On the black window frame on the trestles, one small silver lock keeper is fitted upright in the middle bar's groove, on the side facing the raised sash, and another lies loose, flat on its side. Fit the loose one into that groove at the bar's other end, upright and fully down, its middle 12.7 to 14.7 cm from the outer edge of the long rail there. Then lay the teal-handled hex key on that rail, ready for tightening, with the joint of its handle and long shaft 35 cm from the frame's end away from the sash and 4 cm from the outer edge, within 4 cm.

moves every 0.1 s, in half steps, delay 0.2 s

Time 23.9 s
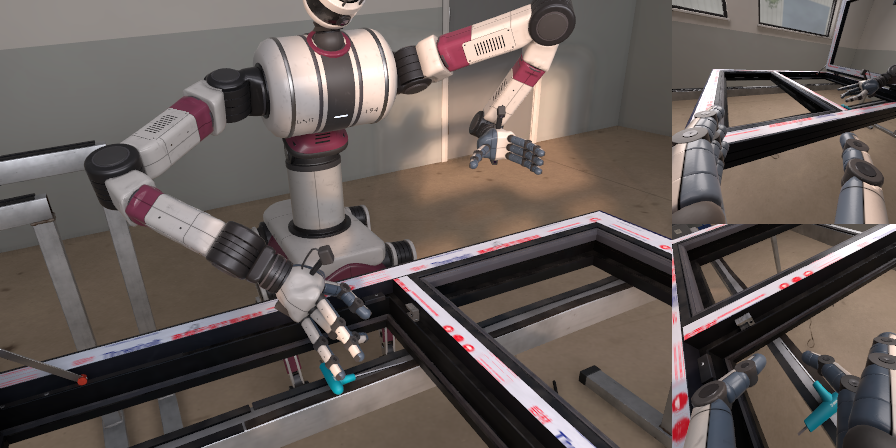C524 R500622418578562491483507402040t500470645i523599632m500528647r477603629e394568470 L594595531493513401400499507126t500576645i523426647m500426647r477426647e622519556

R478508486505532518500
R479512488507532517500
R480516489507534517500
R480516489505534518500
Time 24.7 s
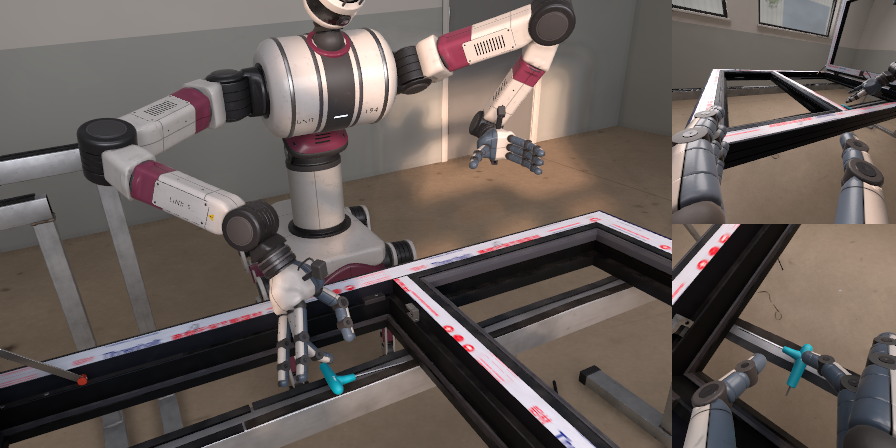C524 R491626412552579467441506420040t500470645i523599632m500528647r477603629e394555467 L594595531493513401400499507126t500576645i523426647m500426647r477426647e622519556

R486512490505524514500
R491508494502518510500
R495506496502510506500
hold
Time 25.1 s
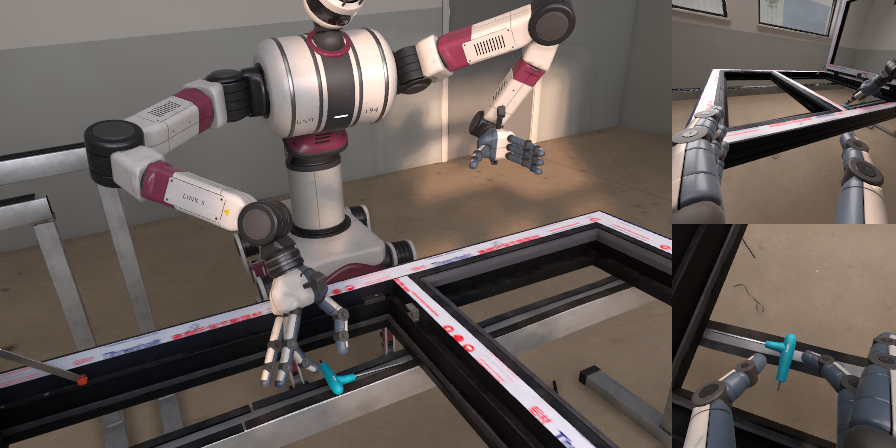C524 R487630409534586461424501435040t500470645i523599632m500528647r477603629e398555465 L594595531493513401400499507126t500576645i523426647m500426647r477426647e622519556

hold
hold
R500508500500502500500t500502500i500503497m500497499
R500518500t500505499i500501499m500491498r500498502
R498528501501504502500t500501500i500503497m500497500r500500499
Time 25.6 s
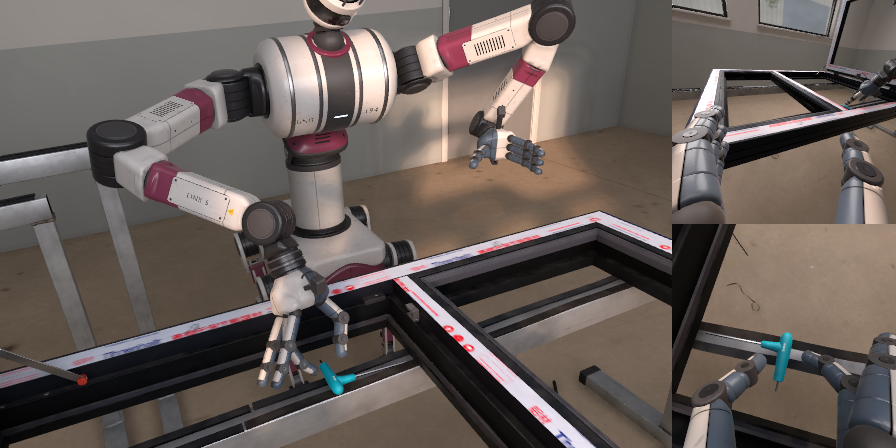C524 R486630409532586461422500437040t500470645i523599632m500528647r477603629e399555464 L594595531493513401400499507126t500576645i523426647m500426647r477426647e622519556

R498532501501504502500t500505499i500502498m500494499r500498501
R500528500t500501500m500502501r500501499
R500520500
R500514500i500503498r500503498
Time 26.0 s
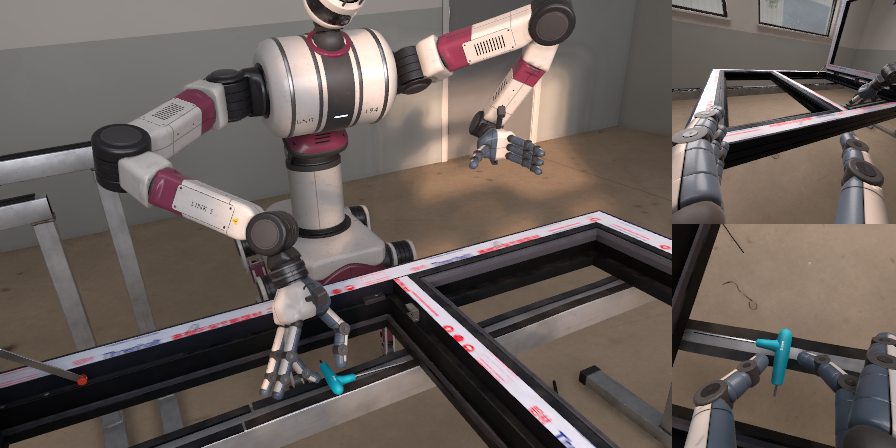C524 R486636409530587460420500440031t500473645i523598633m500522646r477599632e401557464 L594595531493513401400499507126t500576645i523426647m500426647r477426647e622519556

R500510500r500504496
Ri500504496m500501500r500502498
Ri500504497
Rt500499501
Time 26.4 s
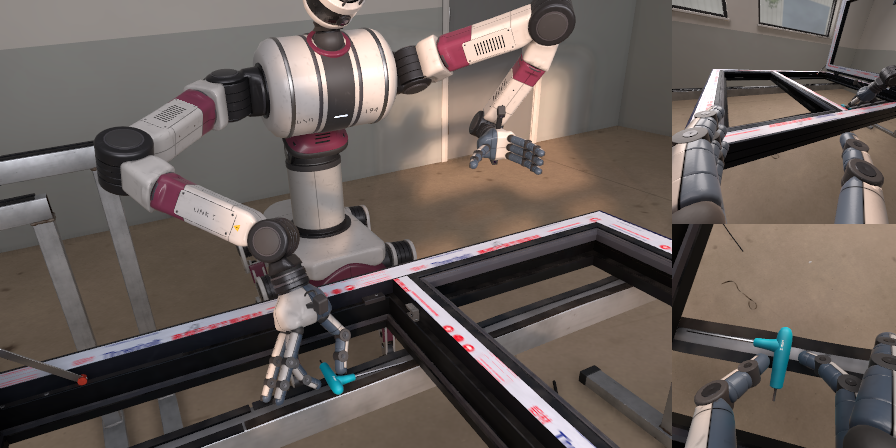C524 R486638409530587460420500439032t500474644i523599632m500524647r477601631e402559464 L594595531493513401400499507126t500576645i523426647m500426647r477426647e622519556

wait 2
R503502501t500504500m500495500
hold
R503502501t500505500m500495500
Rt500504500m500495500
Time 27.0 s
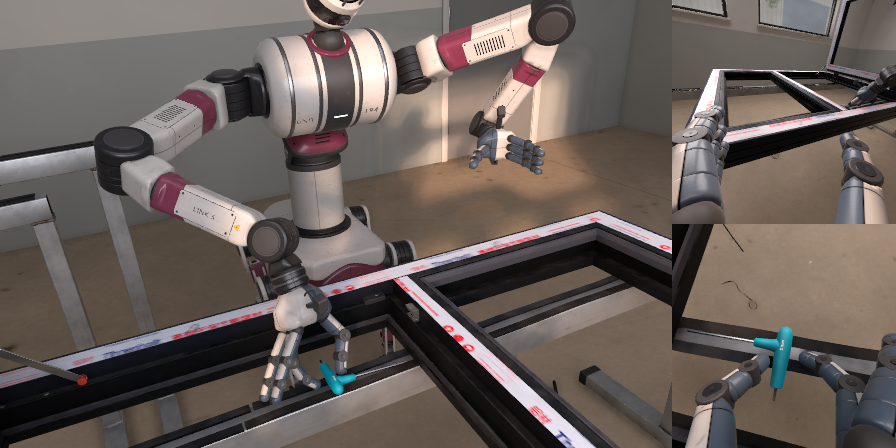C524 R486638409530587460420500439032t500475645i523602629m500524647r477602629e402559464 L594595531493513401400499507126t500576645i523426647m500426647r477426647e622519556

Rt500504500m500495500
Rt500505500m500495500
Rt500505500m500495500
Rt500505500m500495500
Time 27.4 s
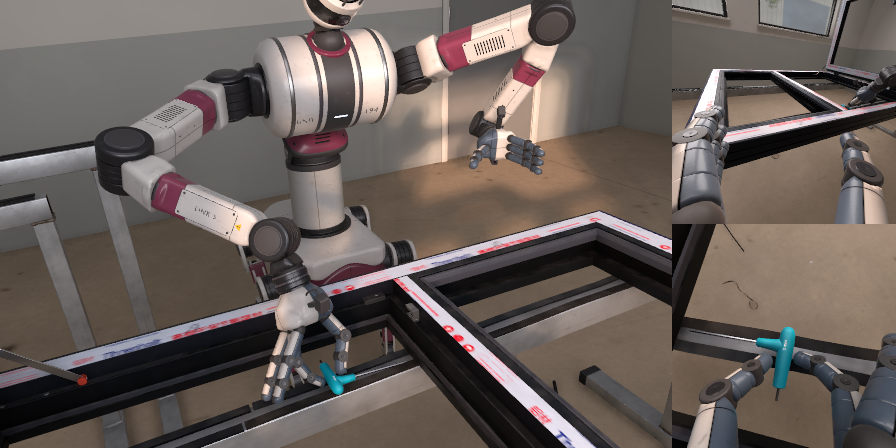C524 R487638410530587461421500439022t500478645i523602629m500518647r477602629e402559464 L594595531493513401400499507126t500576645i523426647m500426647r477426647e622519556

R499502498t500506500m500495500
Rm500499500
Rt500504498i500499501m500494497r500499501
Rt500507497i500495504m500489495r500495504
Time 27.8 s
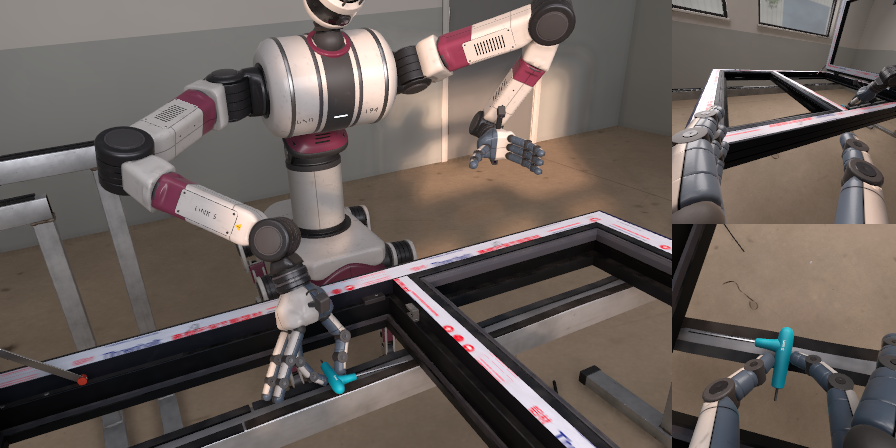C524 R487638410531587461421500439016t500480646i523602629m500514647r477602629e402559464 L594595531493513401400499507126t500576645i523426647m500426647r477426647e622519556

Rt500510496i500494505m500484493r500494505
Rt500510496i500494505r500494505
Rt500511496i500494505r500494505
Ri500494505r500494505
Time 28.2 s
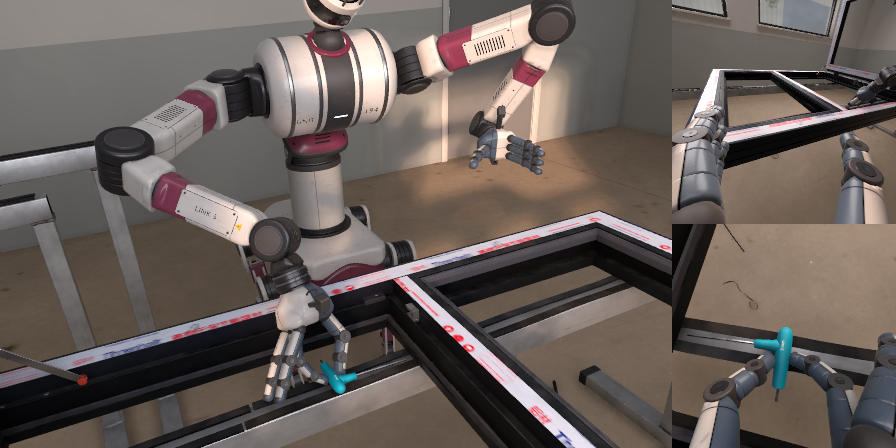C524 R487638410530587461421500439014t500481645i523600631m500513646r477600631e402559464 L594595531493513401400499507126t500576645i523426647m500426647r477426647e622519556

Ri500493505r500493505
R499498498i500493505r500493504
R499494498i500496503r500496503
R500480500i500496502r500494504
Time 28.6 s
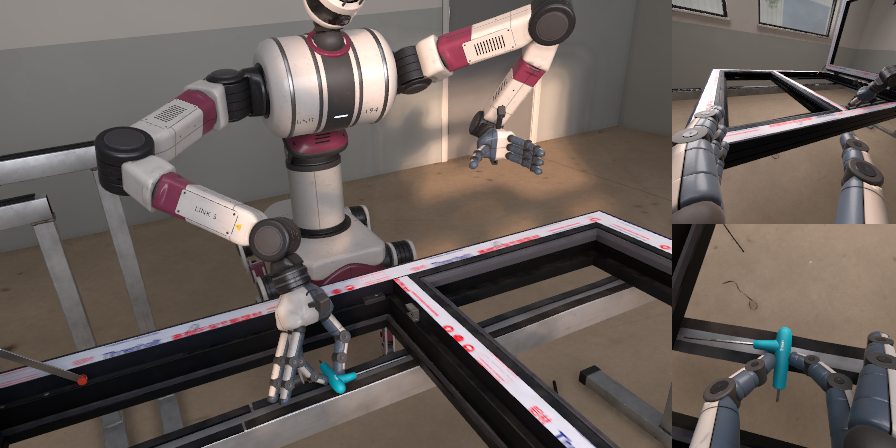C524 R487638410530587460420500439012t500482645i523593638m500512646r477593637e402559464 L594595531493513401400499507126t500576645i523426647m500426647r477426647e622519556

R501462502t500508497i500499501m500488495r500493504
R503440505t500505498m500493497r500498501
R505420507t500504499i500499500m500494498e487470502
R511412509500502500500t500505499i500502498m500493498r500501499
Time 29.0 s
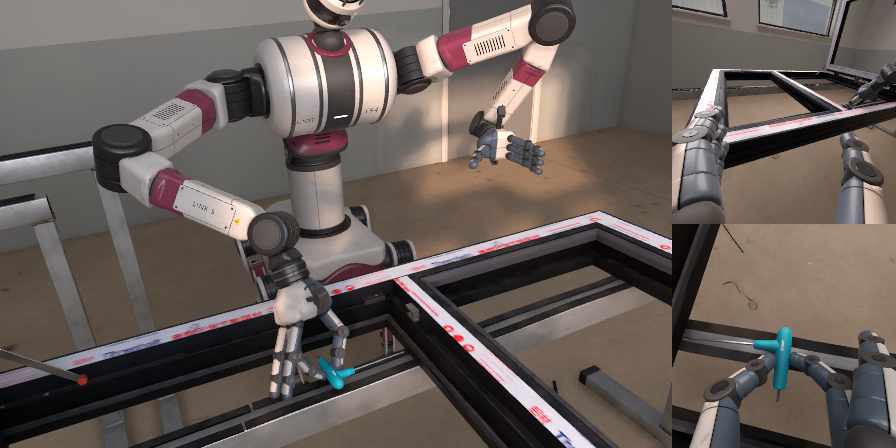C524 R486634409530587460420500440012t500482645i523587641m500512646r477586642e401557464 L594595531493513401400499507126t500576645i523426647m500426647r477426647e622519556

R523418518500504500500t500506498i500502498m500491497
R543434531499506503500t500507498i500498501m500489496r500498501
R565456545501510504500t500506498i500495503m500491496r500497502
R584476554499514506500t500507498i500493504m500489496r500496502
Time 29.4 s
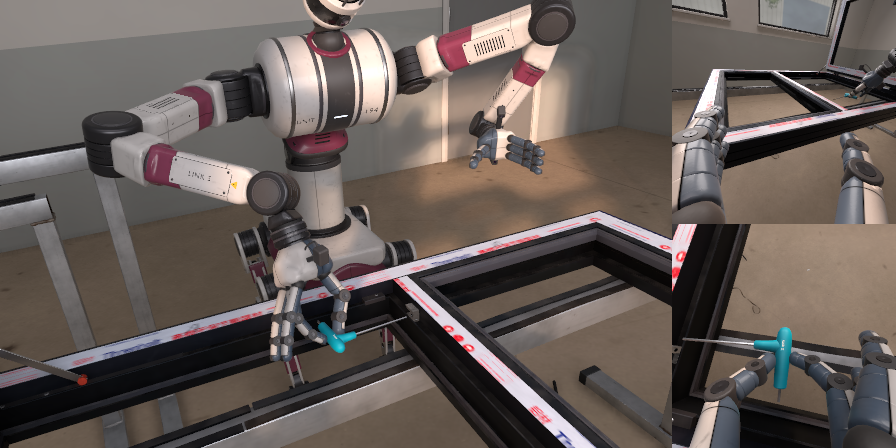C524 R488619411530586460420500440013t500482645i523587641m500513647r477586641e399550464 L594595531493513401400499507126t500576645i523426647m500426647r477426647e622519556

R593484560498516504500t500508497m500488495e591498473
R595488563498518504500i500496502m500487494e602502478
R596490565498516504500t500509496i500497501m500485493r500497501e611500484
R596492568498514504500i500497501r500497501e612496490
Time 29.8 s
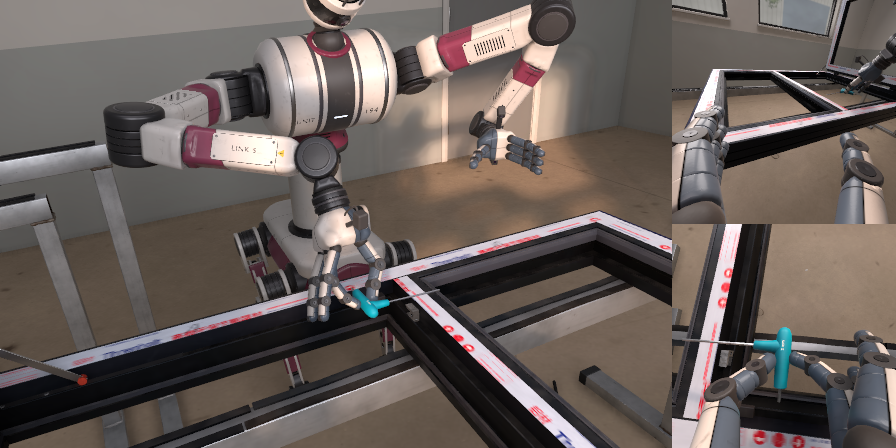C524 R505610422523587456414497448013t500482645i523583643m500513647r477582644e414546459 L594595531493513401400499507126t500576645i523426647m500426647r477426647e622519555

R591496571499510503500t500509497i500497501m500485494r500497501e608500498
R586500574501506502500e598528505
R582502579t500508498m500487495e590570513
R580506583t500505499m500492497e589592523
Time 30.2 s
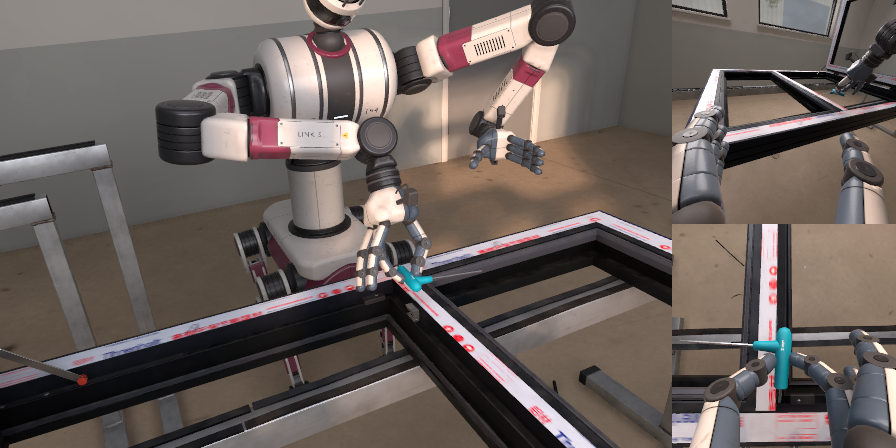C524 R525609436516587453410494458012t500482644i523579645m500512646r477578645e437546456 L594595531493513401400499506126t500576645i523426647m500426647r477426647e622519555

R580508583i500503499r500503499e590588535
R578506585t500504498i500504498m500493497r500504498e593576543
R577506583i500505498r500505497e593564550
R574512578t500505498i500504498m500492497r500505498e586554554
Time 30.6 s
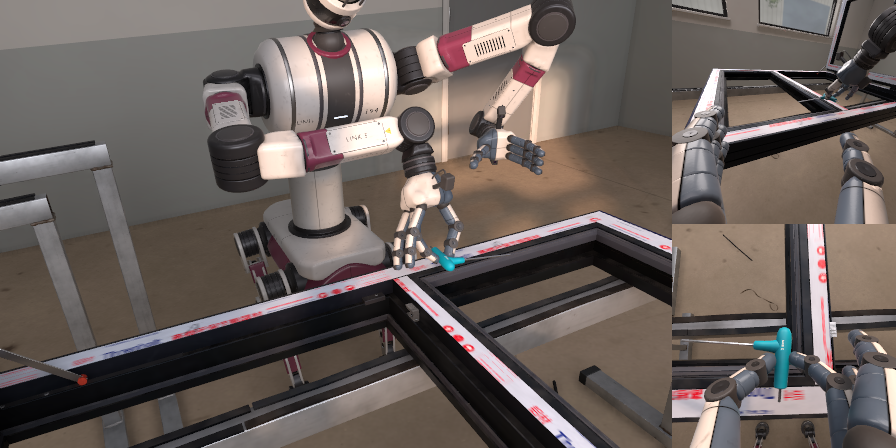C524 R542609453515588454409494459013t500482645i523579645m500513647r477578645e456562461 L594595531493513401400499507126t500576645i523426647m500426647r477426647e622519555

R567516573i500503498m500493497r500504498e578542556
R556522563i500502499e563536552
R543528548i500502499r500501499e546530541
R529528531e529524531
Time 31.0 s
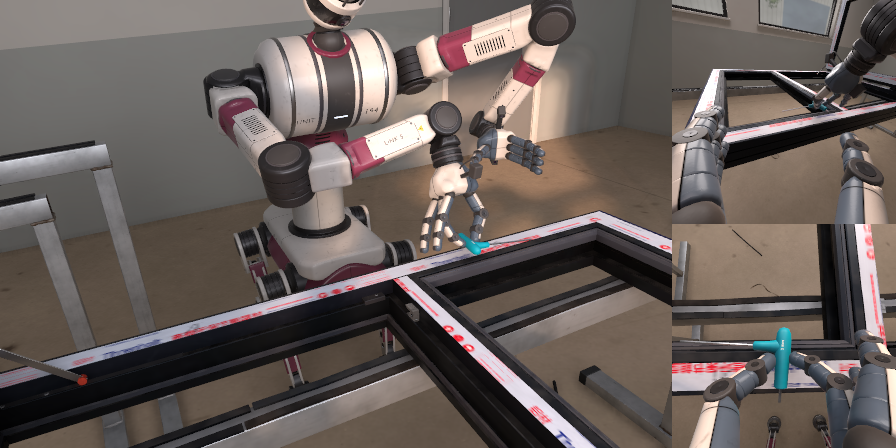C524 R557612470515587454409494459013t500482645i523584642m500513647r477584642e474574472 L594595531493513401400499507126t500576645i523426647m500426647r477426647e622519555

R515524519499500498500r500501499e514518520
R507518510e505512511
R503512505e502508503
hold
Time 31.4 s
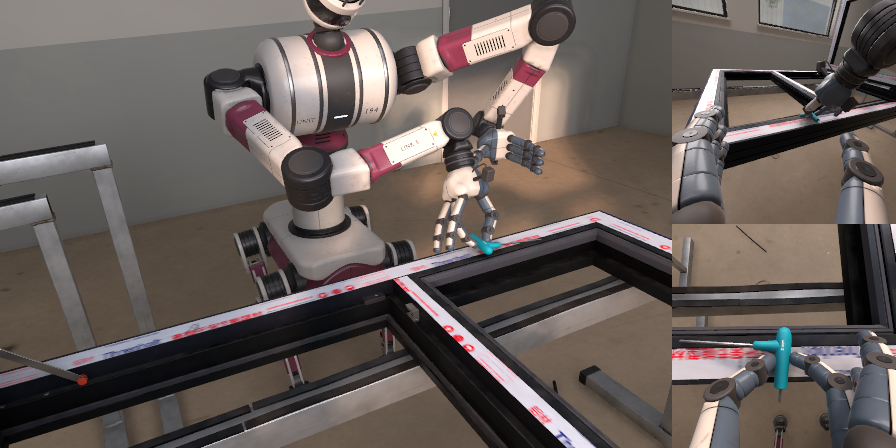C524 R564617477515587453409494459013t500482645i523586641m500513647r477585641e481579479 L594595531493513401400499507126t500576645i523426647m500426647r477426647e622519556

R500504500m500490496r500500501
Rt500505499i500497501m500488496r500498502
Rt500506499i500496502m500487495r500495503
Rt500507498i500495503m500485494
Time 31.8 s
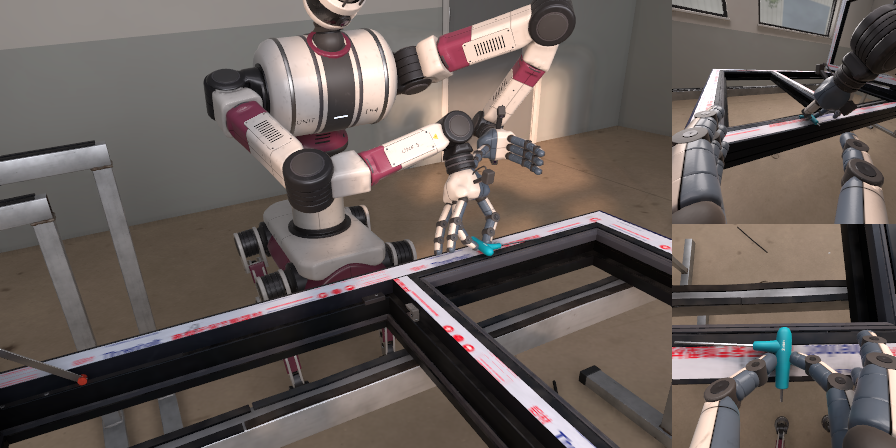C524 R565618478516587453409494459013t500483644i523586641m500514647r477585641e482580479 L594595531493513401400499507126t500576645i523426647m500426647r477426647e622519555

Rt500505498i500497502m500488495r500498501
Rt500502499i500501500m500496498r500502499
Rt500499500i500503498m500501500r500503498
Rt500497500m500502500r500503499
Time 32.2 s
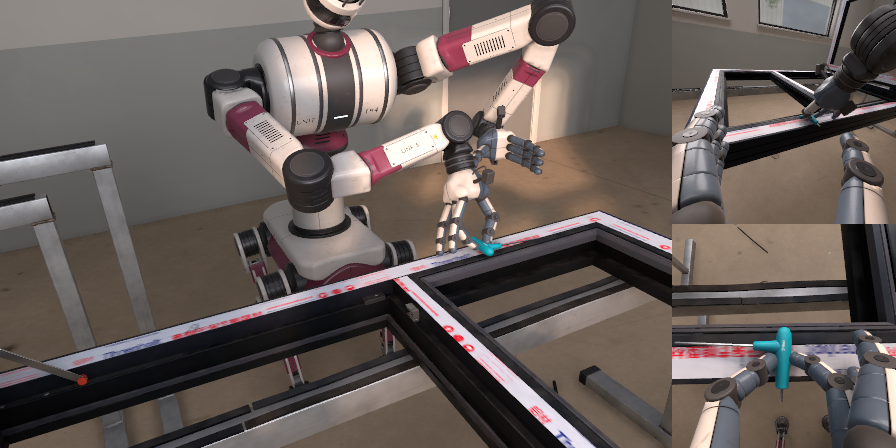C524 R565618478516587453409494459012t500483644i523581644m500513647r477582643e482580479 L593595531493513401400499507126t500576645i523426647m500426647r477426647e622519555

Rt500496500m500503500
Rt500494500m500504499
R500504500t500490501i500509495m500509500r500508495
Rt500489502i500512492m500507500r500512491
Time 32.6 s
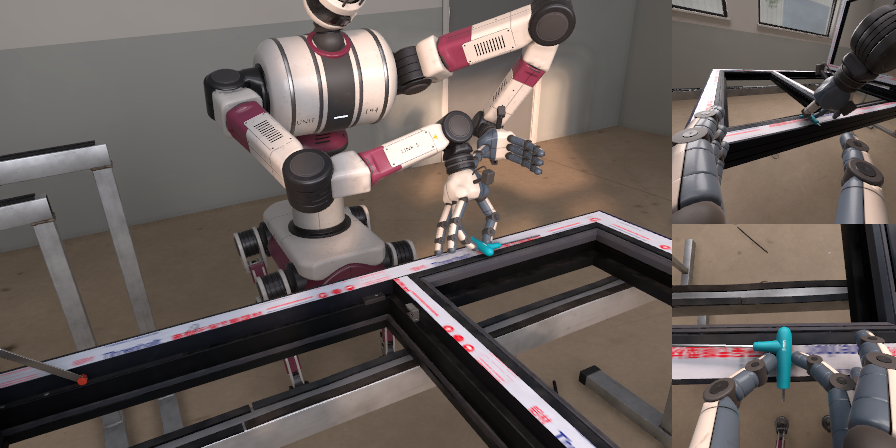C524 R565618478516587453409494459015t500482644i523584642m500516647r477586642e482580479 L594595531493513401400499507126t500576645i523426647m500426647r477426647e622519555

Rt500488502i500513491r500513491
Rt500489502i500511492m500501500
Rt500485502i500508494m500504500r500507494
R500500500t500476501i500505496m500512500
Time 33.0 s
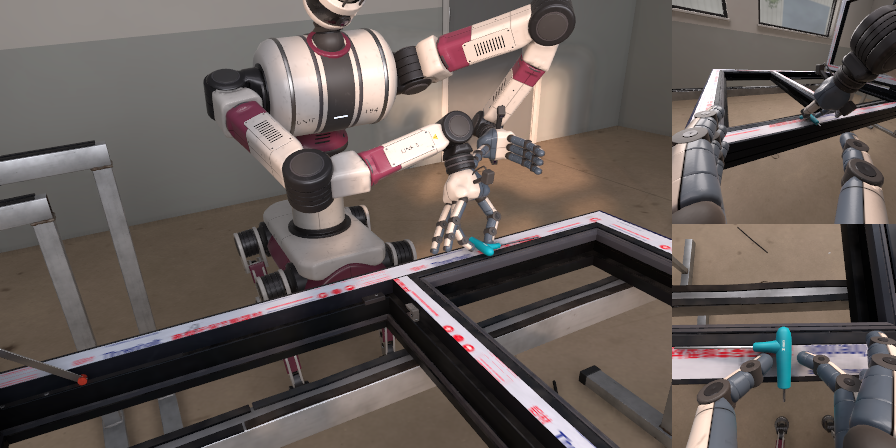C524 R565618478516587453409494459028t500477644i523594636m500523647r477595635e482580479 L593595531493513401400499507126t500576645i523426647m500426647r477426647e622519555

R500496500t500472500m500514500r500503497
R497488499t500474498
R494476499t500482497i500502498r500501499
R484460501t500504500
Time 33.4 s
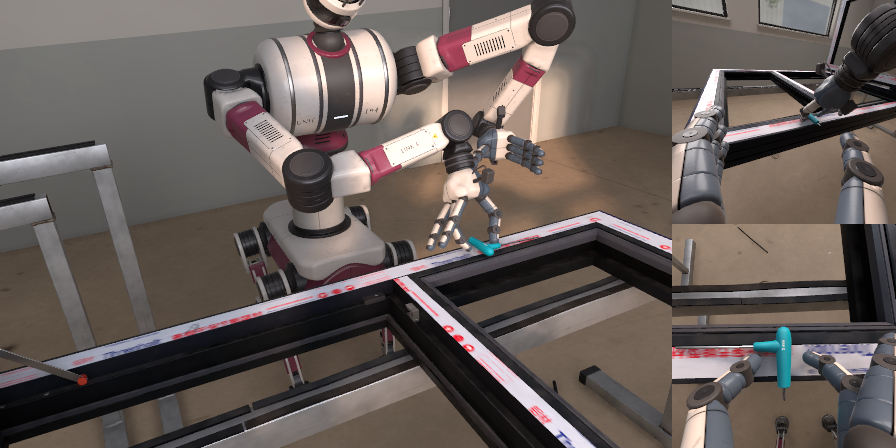C524 R565618478516587453409494459047t500464645i523602630m500529647r477601630e482580479 L593595531493513401400499507126t500576645i523426647m500426647r477426647e622520555

R472448502t500512501e489488488
R461440503t500514502e484492487
R458438502t500510501e483490485
R465450502e488490486
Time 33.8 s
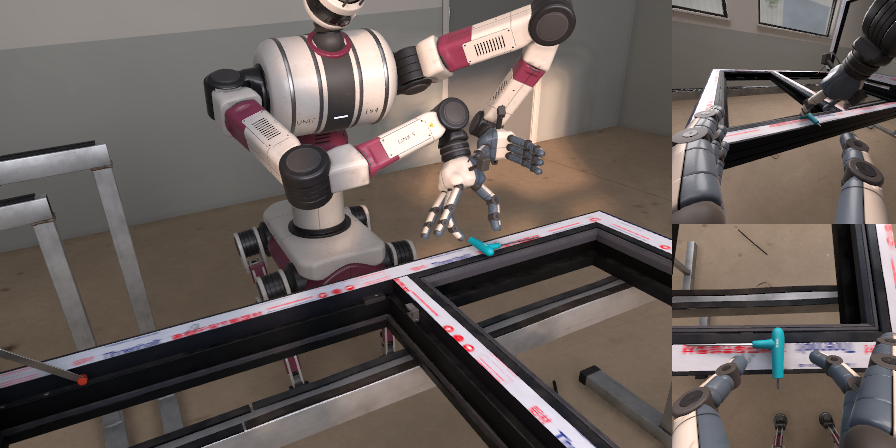C524 R562610478516587453409494459069t500450644i523601631m500537647r477602629e480577477 L594595531493513401400499507126t500576645i523426647m500426647r477426647e622519555

R476468500e493492490
R487484499e498496497
hold
hold
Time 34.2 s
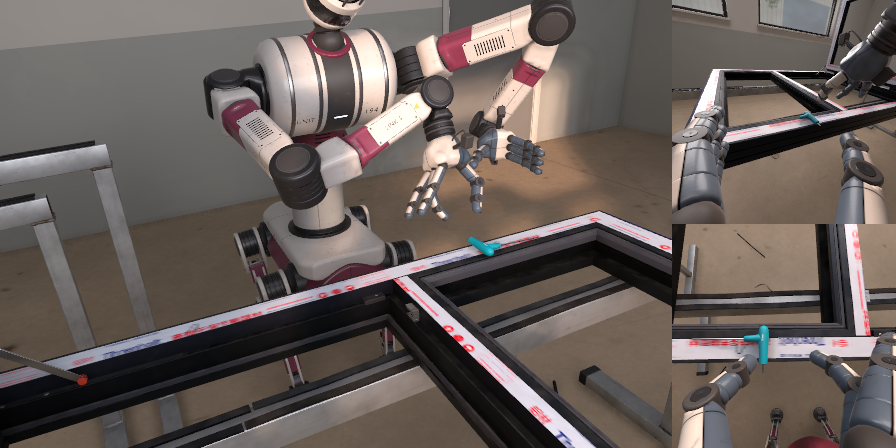C524 R554600479516587453409494459060t500460645i523601631m500537647r477602629e477576474 L594595531493513401400499507126t500576645i523426647m500426647r477426647e622519555

hold
hold
hold
hold
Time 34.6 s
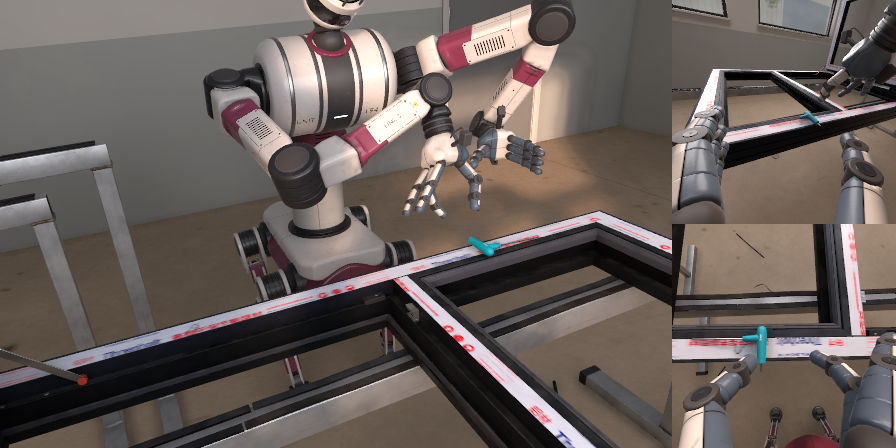C524 R554599478515587453409494459059t500460645i523601631m500537647r477602629e477575474 L594595531493513401400499507126t500576645i523426647m500426647r477426647e622519556

hold
hold
hold
hold
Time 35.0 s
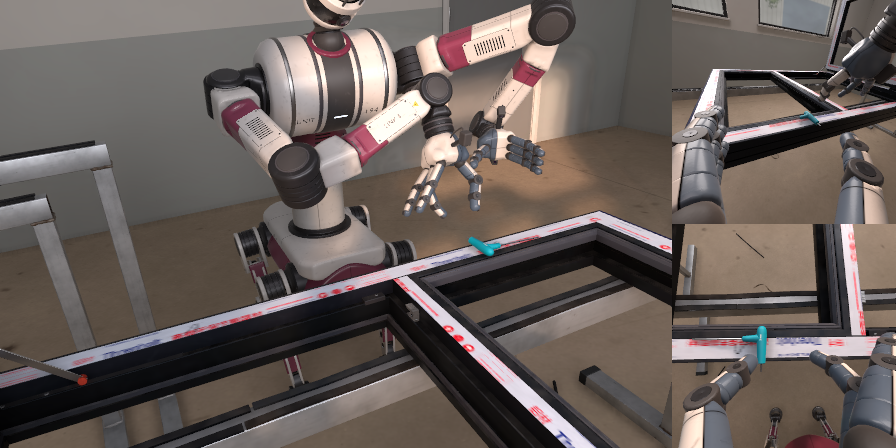C524 R554599478515587453409494459059t500460645i523601631m500537647r477602629e477575474 L594595531493513401400499507126t500576645i523426647m500426647r477426647e622519556

hold
hold
hold
hold
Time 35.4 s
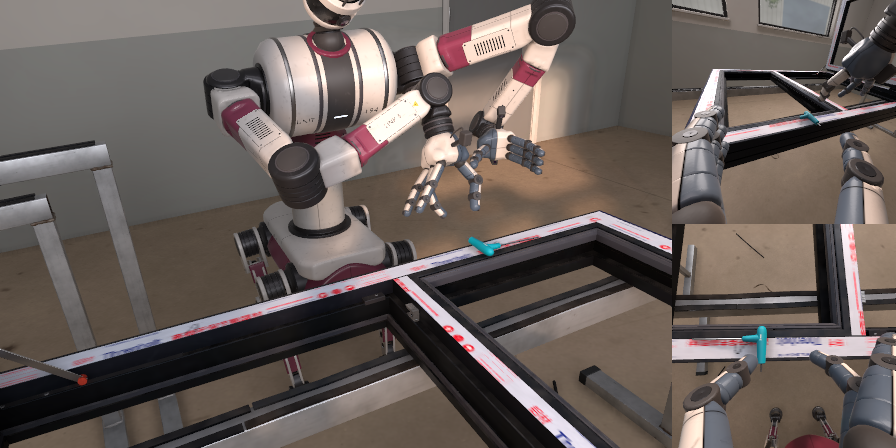C524 R554599478515587453409494459059t500460645i523601631m500537647r477602629e477575474 L594595531493513401400499507126t500576645i523426647m500426647r477426647e622519556

done
